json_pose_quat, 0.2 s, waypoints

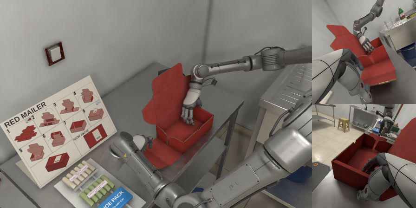R 567 -100 24, -30 -1 -95, 4 100 -3, 55, tips 13 15 134, 25 86 135, 6 87 135, -12 86 131. L 591 245 60, -2 -42 -91, -21 89 -41, 29, tips 14 -18 122, 17 -79 124, 7 -47 80, -11 -43 71. Base. Camera 68 854 1001, 48 -60 -64, -78 -62 1
{"right": {"position": [0.567, -0.100, 0.024], "rotation": [0.152, -0.022, -0.988, 0.010], "gripper": 0.055, "thumb": [0.013, 0.015, 0.134], "index": [0.025, 0.086, 0.135], "middle": [0.006, 0.087, 0.135], "ring": [-0.012, 0.086, 0.131]}, "left": {"position": [0.591, 0.245, 0.060], "rotation": [0.034, 0.099, -0.972, 0.212], "gripper": 0.029, "thumb": [0.014, -0.018, 0.122], "index": [0.017, -0.079, 0.124], "middle": [0.007, -0.047, 0.080], "ring": [-0.011, -0.043, 0.071]}, "base": [0.000, 0.000, 0.000]}

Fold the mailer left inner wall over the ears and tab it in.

{"right": {"position": [0.566, -0.101, 0.019], "rotation": [0.156, -0.022, -0.987, 0.018], "ring": [-0.012, 0.088, 0.132]}, "left": {"position": [0.592, 0.241, 0.059], "rotation": [0.035, 0.098, -0.971, 0.217], "gripper": 0.012, "thumb": [0.016, -0.028, 0.122], "middle": [0.007, -0.047, 0.081]}}
